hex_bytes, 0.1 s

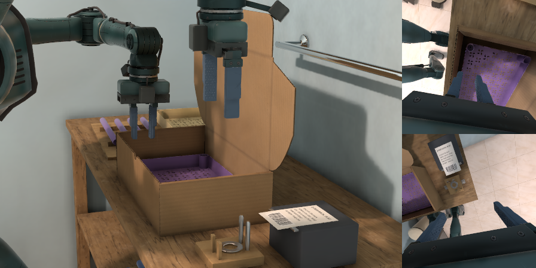R 30 195 930, 0 100 0, 24 0 -97, 110. L -130 369 1401, -3 100 -2, 95 3 31, 29. Base. Camera 493, 0 26 97, 100 0 0

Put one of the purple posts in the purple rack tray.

8008008008008008000009597EF802800800800BBB800800800
